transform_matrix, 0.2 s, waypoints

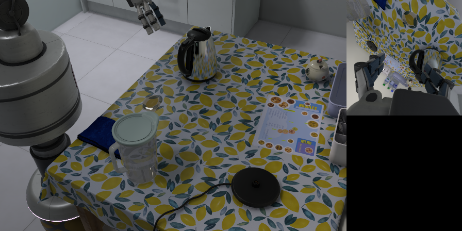R 488 -110 271, 15 -55 -82, 63 69 -35, 106. Camera -107 -1174 949, 38 63 -68, 83 -56 -6
matrix: -0.761 0.631 0.150 0.488 0.464 0.692 -0.553 -0.110 -0.452 -0.351 -0.820 0.271; gripper: 0.106

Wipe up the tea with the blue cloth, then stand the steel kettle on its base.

matrix: -0.657 0.749 0.087 0.452 0.579 0.575 -0.578 -0.126 -0.483 -0.329 -0.812 0.253; gripper: 0.097
